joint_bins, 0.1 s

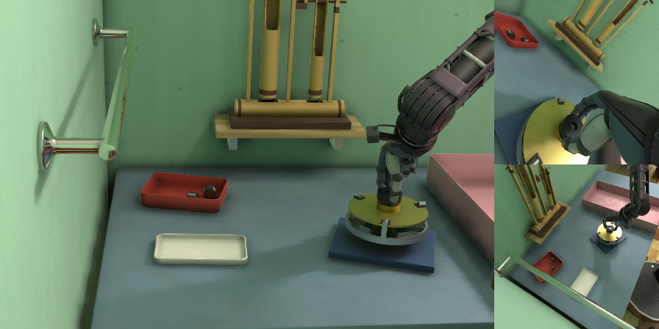R joints 125 52 -144 137 56 -81 132, 409 -251 904, 0 0 -100, 70 -71 0, 35, tips 13 16 104, 20 63 106, 5 63 105, -8 36 47, -18 35 43. Torso joints 612. Base. Camera -118 772 1373, 59 -72 -36, -76 -64 4

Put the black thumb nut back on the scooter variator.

129 122 126 126 135 129 138 62 128 128 128 128 128 128 128 128 128 128 128 128 128 128 128 128 128 128 128
